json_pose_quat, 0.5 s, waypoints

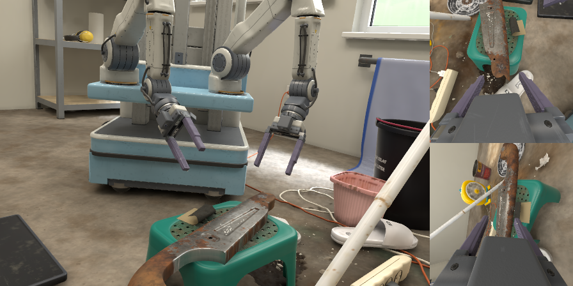R 697 101 277, 69 49 -54, -30 -49 -82, 60. L 601 313 241, 48 -32 -82, -55 -83 0, 80. Camera 1496 141 512, -97 1 -24, -1 100 9
{"right": {"position": [0.697, 0.101, 0.277], "rotation": [0.397, -0.822, 0.310, -0.267], "gripper": 0.060}, "left": {"position": [0.601, 0.313, 0.241], "rotation": [0.089, 0.913, -0.275, 0.289], "gripper": 0.080}}

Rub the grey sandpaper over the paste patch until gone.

{"done": true}
